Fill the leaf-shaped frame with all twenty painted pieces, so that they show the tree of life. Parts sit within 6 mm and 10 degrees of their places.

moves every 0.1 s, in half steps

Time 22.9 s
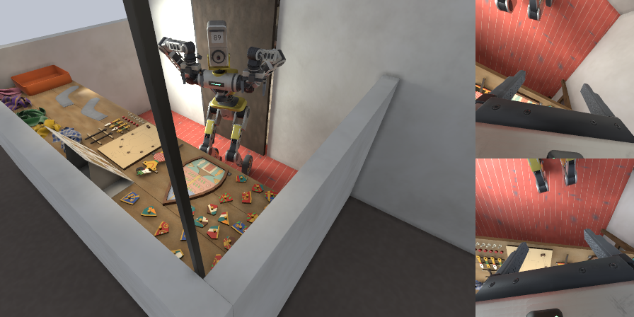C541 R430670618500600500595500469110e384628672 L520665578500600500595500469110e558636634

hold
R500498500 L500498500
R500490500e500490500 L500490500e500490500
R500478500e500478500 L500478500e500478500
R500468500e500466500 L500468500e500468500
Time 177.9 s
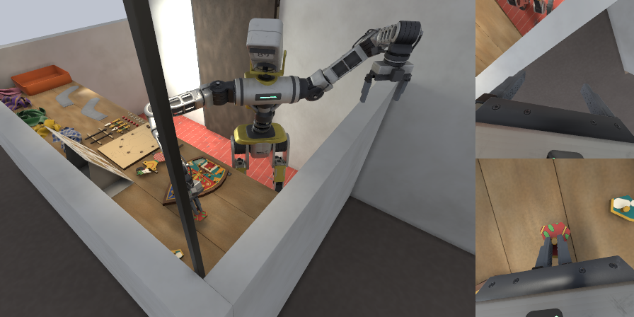C541 R456721419530592475439499421011e410643489 L623608451500600500600500508110e636580517

R444502615502460500500
R444502615502460500500
R444500617502460500500
R444500617502460500500
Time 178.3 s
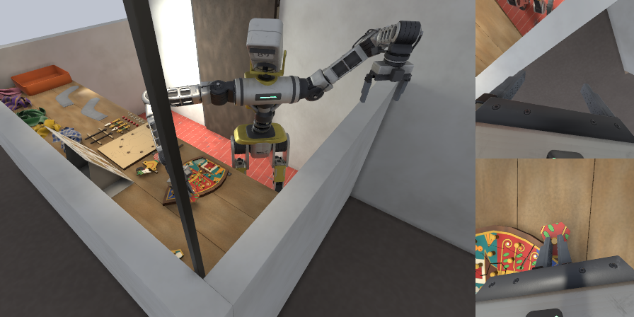C541 R444722444536592486464500407011e403638509 L623608451500600500600500508110e636580517

R444500615502460500500
R444502615500460500500e498474582
R443502613500460500500e503478579
R448502608500462500500e508480572
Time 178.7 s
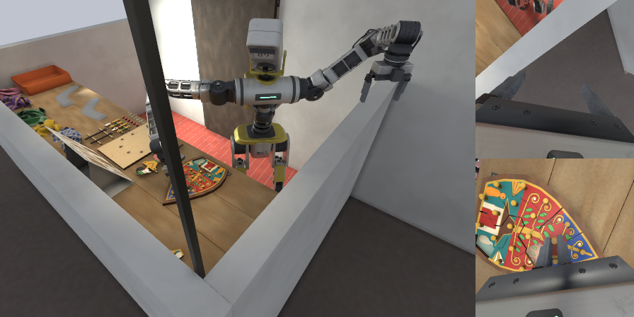C541 R432722468539592496492500400011e402632528 L623608451500600500600500508110e636580517

R453504594502466500500
R465510571502474500500
R477516542500486500500
R490520519500494500500
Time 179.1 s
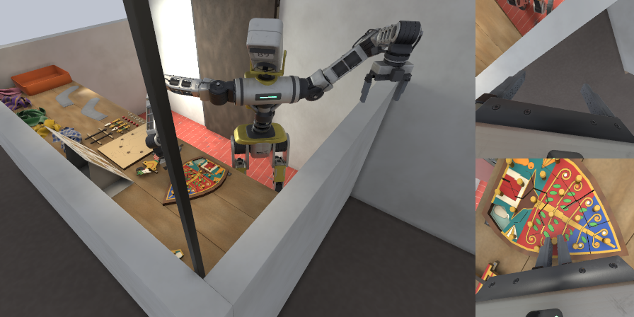C541 R425724481539592502507500400011e404628536 L623608451500600500600500508110e636580517

R497518505
R500512498
R500506498
hold
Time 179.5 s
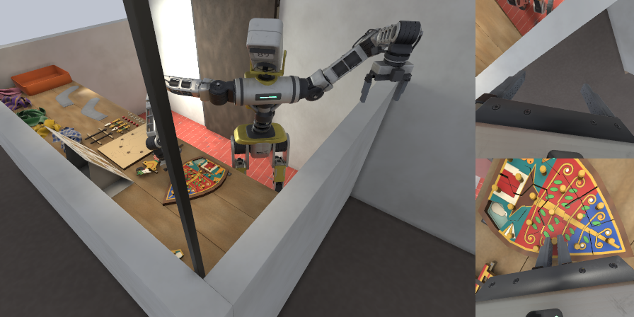C541 R425726481539592503507500400011e404629534 L623608451500600500600500508110e636580517

hold
R500508500
R500516500
R500522500500500502500
R500524500
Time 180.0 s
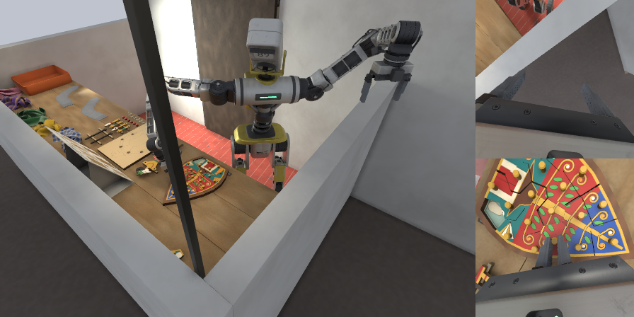C541 R425729481539592503508500400011e403630533 L623608451500600500600500508110e636580517

R500522500
R500514500
R500506500
hold
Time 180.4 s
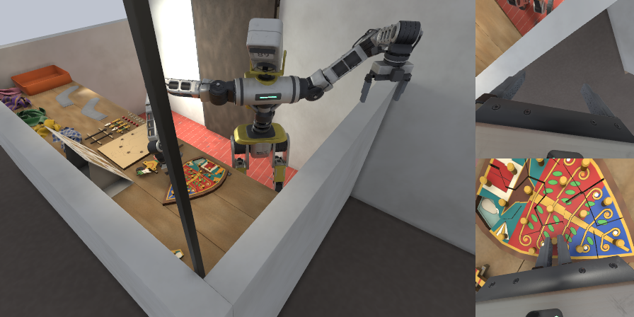C541 R425733481538592503507500400011e403631530 L623608451500600500600500508110e636580517

hold
R500500500500500500517
hold
hold
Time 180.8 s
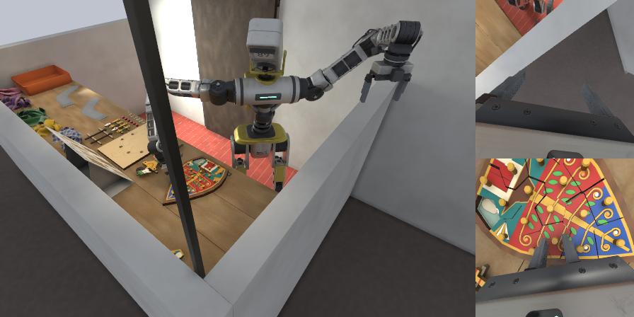C541 R425733481538592503507500400028e403631530 L623608451500600500600500508110e636580517

hold
R500492500
R500478500
R502460481498496502500
R505448450498488509500
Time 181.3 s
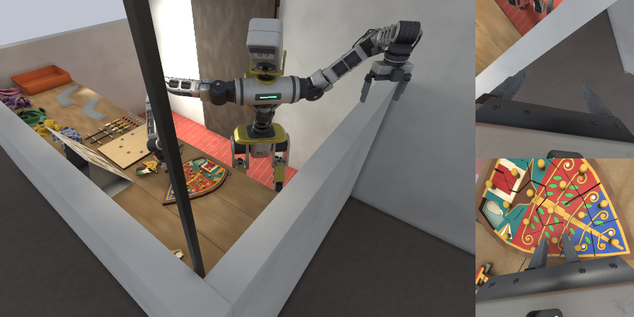C541 R425728480538592503508500400028e403629532 L623608451500600500600500508110e636580517

R508456416498478517518
R509478393497472521500
R509496381495470524500
R510502377493470524500
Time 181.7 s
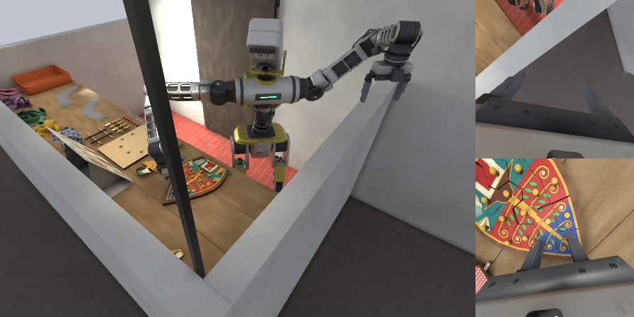C541 R427722459523597506527500404046e402634518 L623608451500600500600500508110e636580517

R511502375493470522500
R511500375491470523500e523530392
R509500375489470523500e532522397
R509500373487470523500e540514401
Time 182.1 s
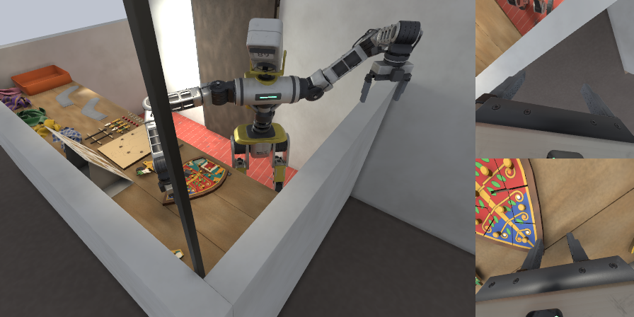C541 R429722432506600503548500412046e407641495 L623608451500600500600500508110e636579517

R511502373486470521500
R511500373484468520500
R511502373484468518500
R511502373484470518500
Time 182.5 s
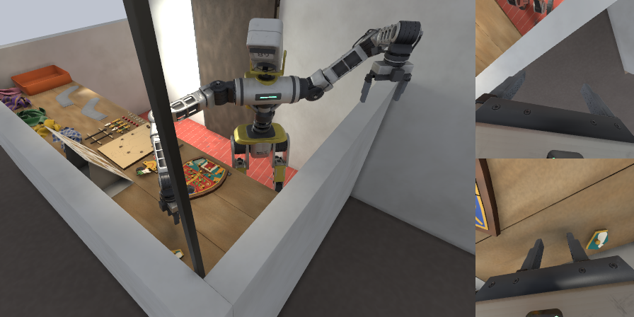C541 R431722405492599493566500425046e418644475 L623608451500600500600500508110e636580517

R512502377484472518500
R512502387483472516500
R509504410484476512500
R503504440489484507500
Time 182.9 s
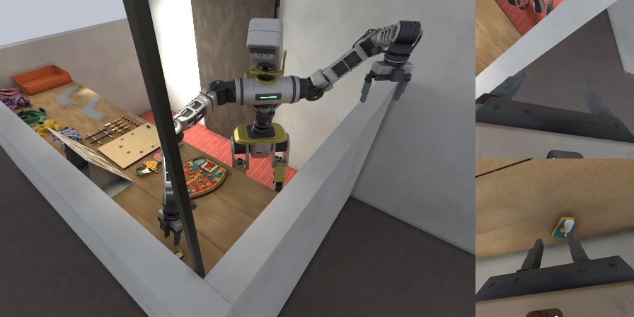C541 R434723382484596479580501439046e434648461 L623608451500600500600500508110e636580517

R499504467493492504500
R499508486
R499510496
hold
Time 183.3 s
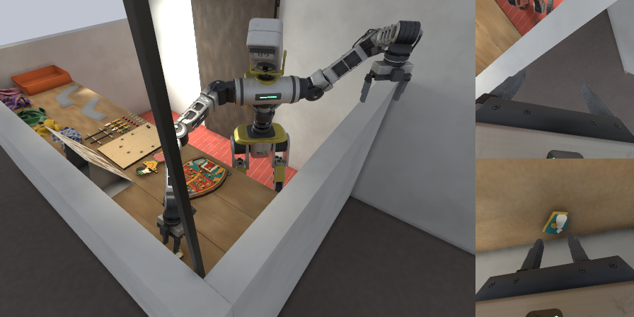C541 R434724377483596476582500442046e438650459 L623608451500600500600500508110e636580517

hold
hold
R502518502
R504536501500500500486
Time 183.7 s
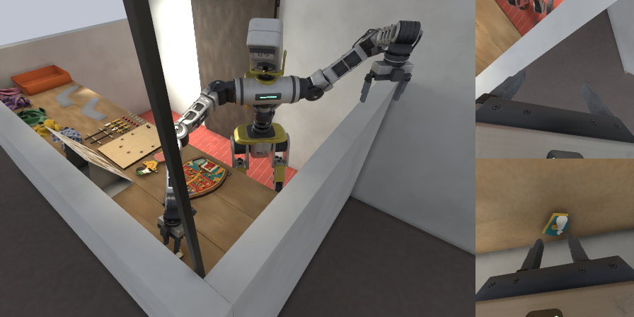C541 R435727377483596476582500442045e438650459 L623608451500600500600500508110e636580517

R504546501
R502542500
R502532500
R500520500
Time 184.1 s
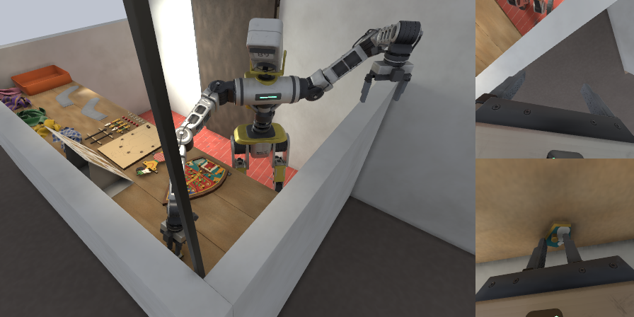C541 R435734377483596476582500442032e442655458 L623608451500600500600500508110e636580517

R500510500
hold
hold
hold
R498500500500500500468
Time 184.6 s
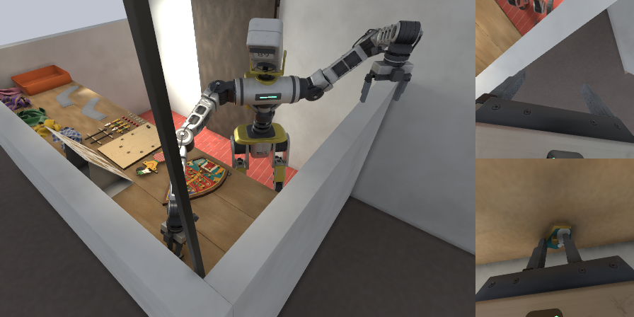C541 R435735377483595476582500442032e443656458 L623608451500600500600500508110e636580517

hold
hold
hold
R500490500
R500474500
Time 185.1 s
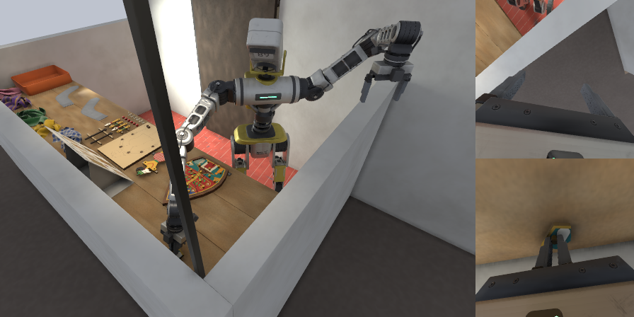C541 R435735377483596476582500442011e443656458 L623608451500600500600500508110e636580517

R505448503502500500500
R513416512503500497500
R529402530507500494500
R551406552514500491500
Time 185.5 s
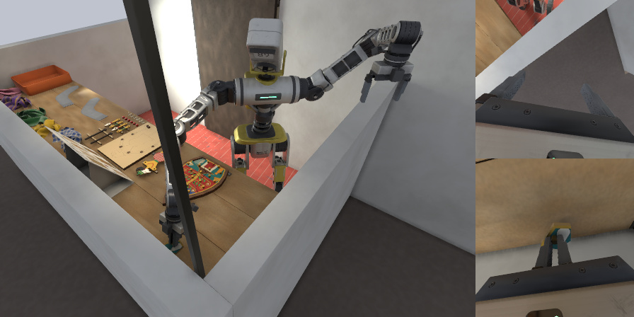C541 R438719380485596478582500442011e434647461 L623608451500600500600500508110e636580517

R571432570520500487500
R583464580523500485500
R581488580523500485500
R569498571519500485500
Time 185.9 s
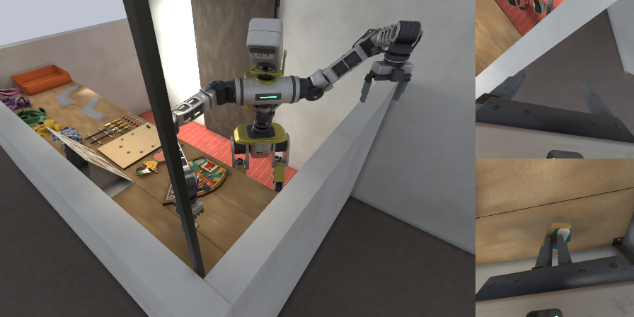C541 R454710396494599492582500442011e428642465 L623608451500600500600500508110e636580517

R552500552514500489500e493496506
R534502533510500492500e498492500
R518502518e500498500
R508502508
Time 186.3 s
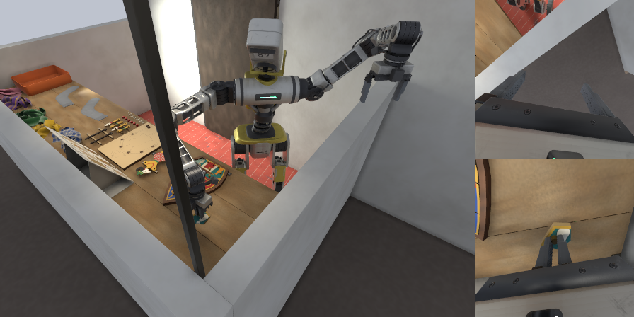C541 R461710404500600500582500442011e427641466 L623608451500600500600500508110e636579517

hold
hold
hold
B499500496
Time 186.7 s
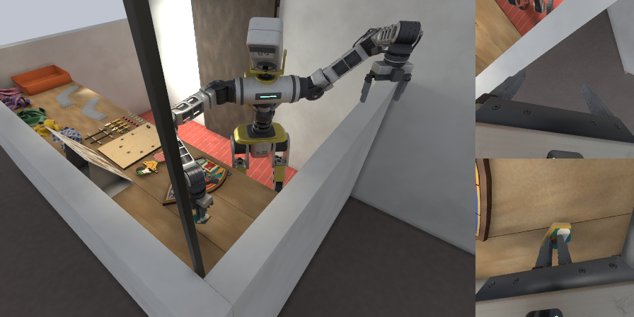C541 R462710404500600500582500442011e426641466 L623608451500600500600500508110e636579517

B496500486
B492500471
B488500457
R496498501 L496498501 B485501444
